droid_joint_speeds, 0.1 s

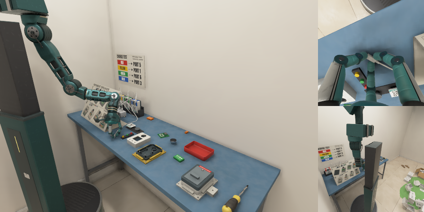R joints 63 18 63 -38 -90 -76, 190 -366 837, 1 0 -100, 96 27 1, 16, tips 0 -18 152, 13 8 152, -13 8 153. Torso joints 824. Base. Camera -652 -1055 1404, 86 38 -33, 40 -92 0

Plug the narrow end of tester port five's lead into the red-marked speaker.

[0.00, 0.00, -0.02, 0.00, 0.01, 0.01, 1.00, 0.000, 0.024, -0.014, -0.011, -0.006, -0.014, 0.025, -0.015, -0.009, 0.000, 0.000, 0.000, 0.00]
